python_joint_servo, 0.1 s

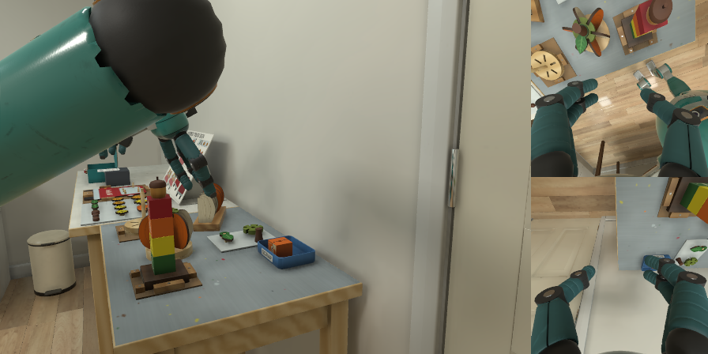R joints 142 83 -78 125 100 -96 -2, 464 -213 245, 40 -11 -91, 28 96 1, 69, tips 0 -44 145, 12 43 146, -12 43 147. L joints 144 63 -76 98 -59 103 -61, 450 106 279, 1 -1 -100, -68 -74 0, 60, tips 0 39 146, 12 -38 146, -12 -39 146. Torso joints 359. Base. Camera 130 -718 361, 68 71 -18, 72 -69 -2
right.servo_j([2.483, 1.452, -1.356, 2.174, 1.738, -1.682, -0.030])
right.gripper.move(0.069)
right.move_thumb(0.000, -0.044, 0.145)
right.move_index(0.012, 0.043, 0.146)
right.move_middle(-0.012, 0.043, 0.147)
left.servo_j([2.518, 1.092, -1.333, 1.713, -1.027, 1.801, -1.063])
left.gripper.move(0.060)
left.move_thumb(0.000, 0.039, 0.146)
left.move_index(0.012, -0.038, 0.146)
left.move_middle(-0.012, -0.039, 0.146)
torso.move(0.359)
base.move(0.000, 0.000, 0.000)

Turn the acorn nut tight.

right.servo_j([2.483, 1.452, -1.356, 2.173, 1.738, -1.683, -0.030])
right.move_thumb(0.000, -0.043, 0.145)
right.move_index(0.012, 0.042, 0.146)
right.move_middle(-0.012, 0.042, 0.147)
left.servo_j([2.524, 1.154, -1.340, 1.756, -1.014, 1.805, -1.018])
